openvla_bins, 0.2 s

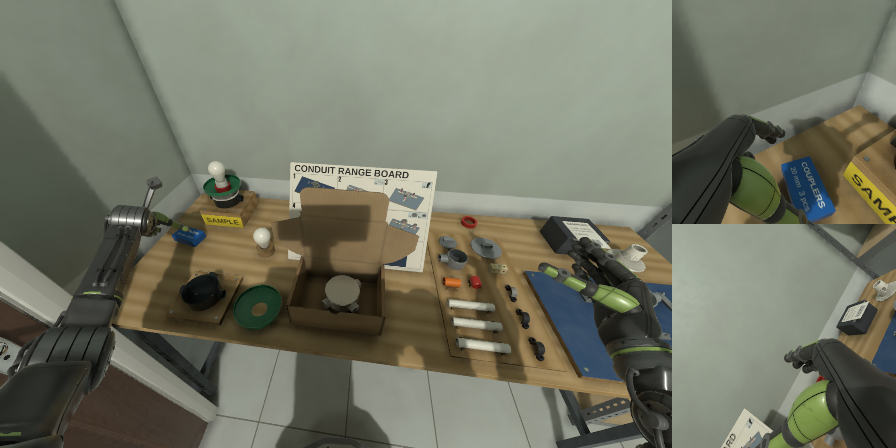R 388 55 412, -47 -65 59, 88 -30 37, 96, tips 15 -12 123, 21 106 124, 4 106 125, -13 107 122, -28 104 102. L -519 2 772, 20 25 95, 94 23 -26, 96, tips 15 12 123, 24 -105 124, 6 -106 125, -10 -40 66, -21 -39 60. Base. Camera 1432, 0 -75 -67

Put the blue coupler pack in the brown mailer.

128 128 127 128 128 128 255 128 128 128 128 128 128 128 128 128 128 128 128 128 128 128 128 128 128 128 128 128 255 128 128 128 128 128 128 128 128 128 128 128 128 128 128 128 128 128 128
